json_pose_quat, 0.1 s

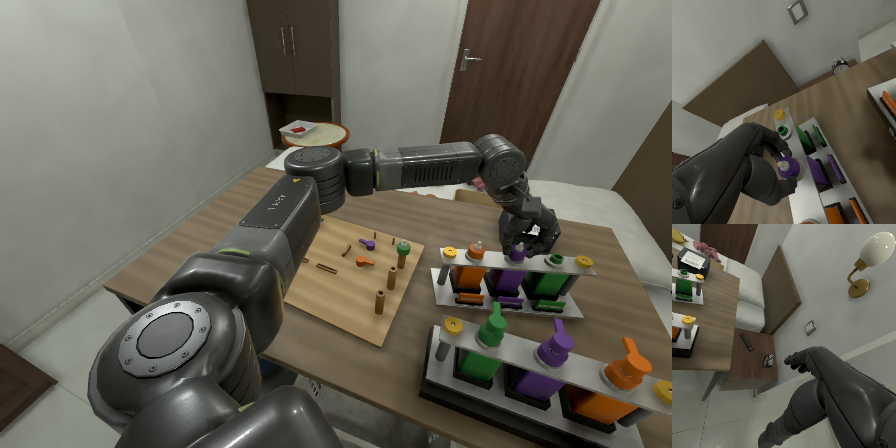R 365 -335 1190, 0 0 -100, 100 0 0, 96, tips 15 -12 123, 21 106 124, 4 106 125, -13 107 122, -28 104 102. L 604 197 984, 0 1 -100, -80 60 1, 25, tips 15 -27 124, 24 -67 125, 6 -67 125, -9 -40 59, -21 -39 54. Base. Head 54 37. Camera 62 70 1397, 44 65 -62, 81 -59 -3
{"right": {"position": [0.365, -0.335, 1.190], "rotation": [0.002, -0.707, -0.707, 0.000], "gripper": 0.096, "thumb": [0.015, -0.012, 0.123], "index": [0.021, 0.106, 0.124], "middle": [0.004, 0.106, 0.125], "ring": [-0.013, 0.107, 0.122], "little": [-0.028, 0.104, 0.102]}, "left": {"position": [0.604, 0.197, 0.984], "rotation": [0.000, 0.449, -0.893, -0.004], "gripper": 0.025, "thumb": [0.015, -0.027, 0.124], "index": [0.024, -0.067, 0.125], "middle": [0.006, -0.067, 0.125], "ring": [-0.009, -0.040, 0.059], "little": [-0.021, -0.039, 0.054]}, "base": [0.000, 0.000, 0.000], "head": [0.942, 0.647]}

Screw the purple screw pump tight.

{"left": {"position": [0.603, 0.196, 0.984], "rotation": [0.003, 0.262, -0.965, -0.003], "gripper": 0.010, "thumb": [0.014, -0.034, 0.123], "index": [0.023, -0.061, 0.124], "middle": [0.006, -0.063, 0.124], "ring": [-0.010, -0.040, 0.059], "little": [-0.021, -0.040, 0.053]}}
